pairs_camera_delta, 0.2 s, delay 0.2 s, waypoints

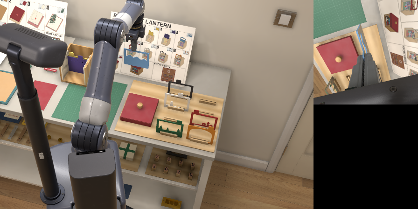R -102 -256 1968, -5 67 74, 24 -71 66, 1. Base. Camera 1583, 5 -66 -75

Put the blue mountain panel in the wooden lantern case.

position x=-100 y=-23 z=+12 rotation rx=+0.9 ry=-0.6 rz=-0.7 grip=-1 | base forward=+0 left=+0 turn_left=+0.0
